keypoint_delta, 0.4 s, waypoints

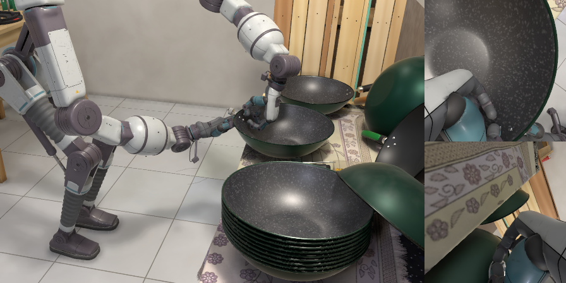R 118 729 1585, 76 -50 -41, 52 9 85, 0, tips 24 47 133, 27 69 135, 9 55 84. L 142 716 1577, -73 55 41, -43 -83 35, 2, tips 24 -42 133, 27 -74 136, 9 -54 93. Base. Camera 1347, 1 46 89, 100 -2 0

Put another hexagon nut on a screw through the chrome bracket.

R504496498497501496502501503t500502499i500498499m500500499 L497503502499495502503503498t500500500i500501500m500500500 B500500500
